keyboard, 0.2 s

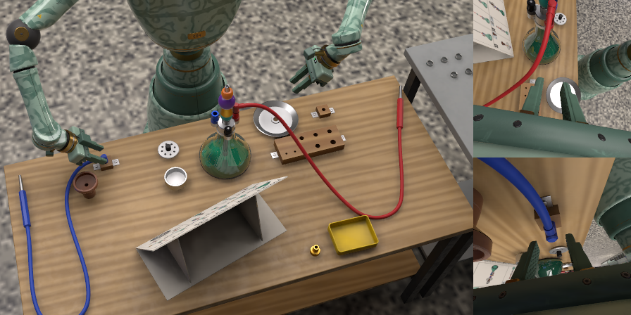R -380 1654 1083, 61 77 19, -31 1 95, 43. L 220 1427 1195, -60 79 -9, -15 0 99, 27. Base. Camera 1719, 3 84 55, 100 -3 0

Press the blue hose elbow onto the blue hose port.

R> f15
